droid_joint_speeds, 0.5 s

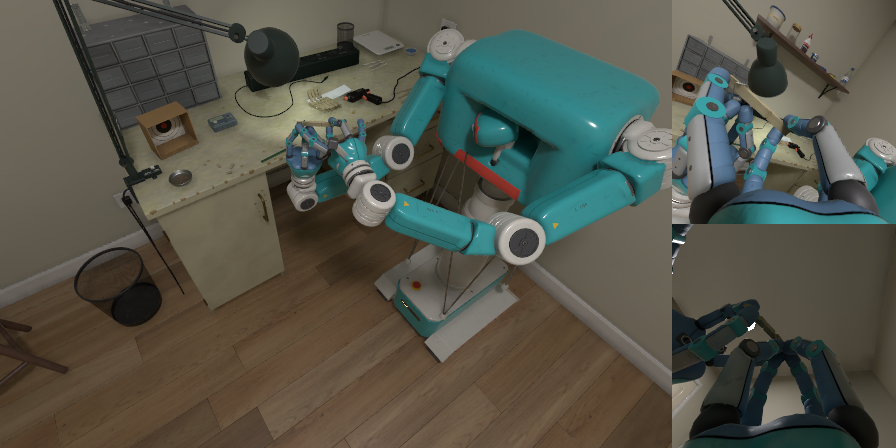R joints 55 -11 43 50 143 -95 -24, 561 -204 1070, -5 11 99, 84 -53 10, 4, tips 0 -9 123, 7 0 121, 0 9 123, -9 0 122. L joints 72 3 -31 55 -47 55 -89, 513 -175 1082, -19 -96 20, -17 24 96, 4, tips 0 8 123, 75 0 122, 0 -10 122, -76 0 122. Torso joints 355. Camera 881 372 1540, -37 -52 -77, -82 57 1

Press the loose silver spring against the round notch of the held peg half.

[-0.02, -0.01, 0.00, 0.01, 0.00, 0.02, 0.04, 1.00, 0.000, 0.000, 0.000, 0.000, 0.000, 0.000, 0.000, 0.000, 0.000, 0.000, 0.000, 0.000, 0.00, 0.00, 0.00, 0.00, 0.00, 0.00, 0.00, 1.00, 0.000, 0.000, 0.000, 0.000, 0.000, 0.000, 0.000, 0.000, 0.000, 0.000, 0.000, 0.000, 0.000]
